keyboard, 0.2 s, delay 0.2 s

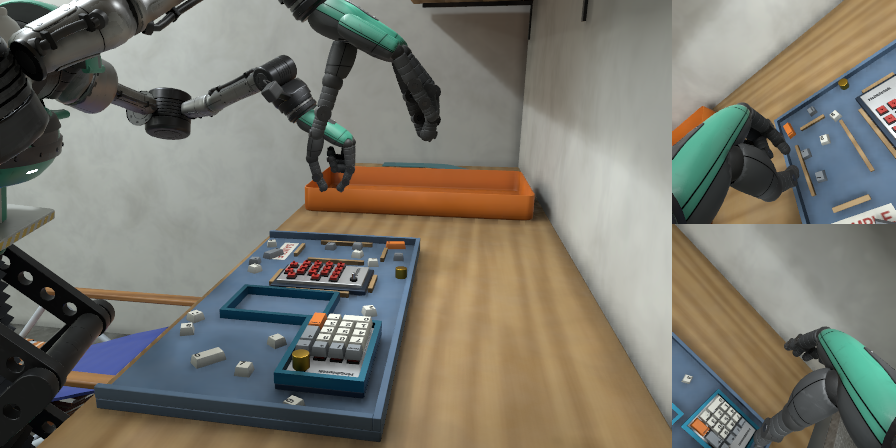R 38 67 638, 0 100 0, 100 0 5, 96, tips 15 -12 123, 21 106 124, 4 106 125, -13 107 122, -28 104 102. L -7 211 1034, 0 100 0, -99 0 15, 7, tips 15 -31 123, 16 -61 124, 7 -43 74, -10 -40 66, -21 -39 59. Base. Camera 347, 0 27 96, 100 1 0

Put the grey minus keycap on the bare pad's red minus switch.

L> d14 f23 w3 e1 z6 thumb -2 11 4 index -3 -13 4 middle 1 0 2 ring 0 0 1 little -1 0 1
